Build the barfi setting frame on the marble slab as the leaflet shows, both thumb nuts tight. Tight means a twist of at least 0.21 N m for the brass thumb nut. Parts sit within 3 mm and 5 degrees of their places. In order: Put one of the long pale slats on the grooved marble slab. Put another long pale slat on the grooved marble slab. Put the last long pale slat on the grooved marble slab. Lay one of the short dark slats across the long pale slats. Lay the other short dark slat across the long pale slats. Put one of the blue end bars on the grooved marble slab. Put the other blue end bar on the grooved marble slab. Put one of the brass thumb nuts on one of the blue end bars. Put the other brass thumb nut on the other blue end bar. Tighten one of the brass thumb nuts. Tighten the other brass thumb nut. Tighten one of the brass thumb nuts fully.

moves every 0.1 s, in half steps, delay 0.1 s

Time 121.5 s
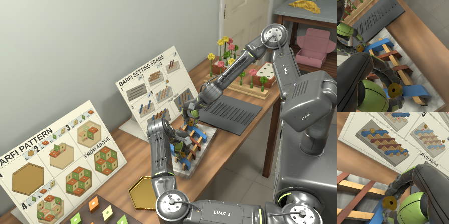C536 R511711526499600499446500584019t515529624i524562625m506564625r490543556l478542551e584623528 L498712477500600500430500429019t517470624i524437626m506436625r490457556l478458551e494677394

R503500496500602500500e422556515 L499496504500602498500e551464614
R503498494500592500500e431558513 L501496504500592500500t496485495i499509497e562452612
R503498494500556498500 L501496504502558500500
Re483516503
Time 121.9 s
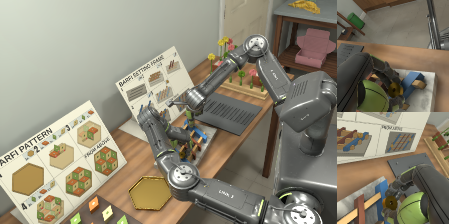C536 R511712526499600500513500599019t516530624i524562626m506564625r490543556l478542551e571632530 L498712477501600499401501490019t517470624i524436626m506435625r490457556l478458551e504671414

hold
Rt499515495i499490497 L504496503
Rt499511497i499492498m500491497 Lt497490497i498507498m500505498
R503500494498496500500t500504499i499497499m500497499 L504496503502498502500t499496499i499502499m500502499
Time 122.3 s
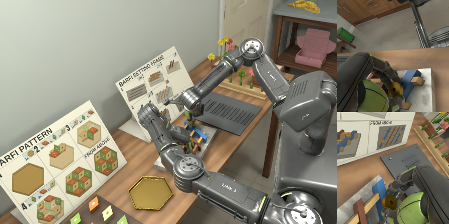C536 R511712526500600500517500599019t516530624i525563626m506564625r490543556l478542551e570633531 L498712477501600499400501494019t517469624i525436626m506435625r490457556l478458551e504671414

R503500494498486500500t500499500i499501500m500501500e510510512 L504498501502488500500t500501500i500499500m500499500
R505498497498452500500t500497500i499503500m500503500 L502498500502454500500t500503500i500497500m500496500
R504498499500418500500t499495500i500504500m500505500 L500498498500418500500t499504500i500495500m500494500e447504404
R502498498500398500500t498492500i500509499m500507500r500500503l500498504 L501498494500398500500t498507500i499492500m500494500r500502503l500502504
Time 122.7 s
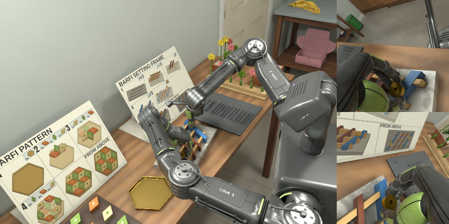C536 R512712526500600499485501599026t517527624i524566626m506567625r490543556l478542551e578635536 L498712478500600500407500462026t517473624i525433626m506432625r490457556l478458551e498672403

R502496498500392500500m500504500r500499504l500499503 L503496494500394500500t498506500r500501503l500501503
R502496498500394500500t499497500i500504499r500498507l501498506e604556554 L503496496500394500500t498504500i499497500m501498500r500502507l501502506e474470402
R502498500500396502500l500500503 L501498496502396500500t499501500r500501503e489440419
R500498502500406502500i500499500r500500503l500500503e579542526 L501498496502408500500i500501500r500500502l500500503
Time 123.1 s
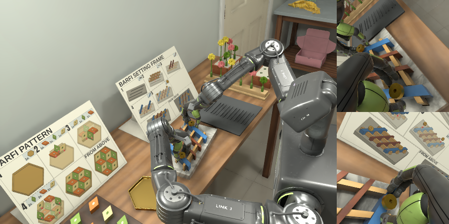C536 R512712526501600499420501560036t515521624i524573625m506572625r490541562l478540556e598646547 L498712478500600500460499408036t515478624i524427626m506428625r490459562l479461556e492665382

R500496500500416502500r500500502l500500502e558514508 L501498494502418500500i500501500r500501503l500500502
R498494498500422500500r500500502 L501498494502424500500l500500502
R500496500500426500500 L501500496500426500500r500501503l501501502
R500498502500428502500l500500501 L500498498500426500500r500500502
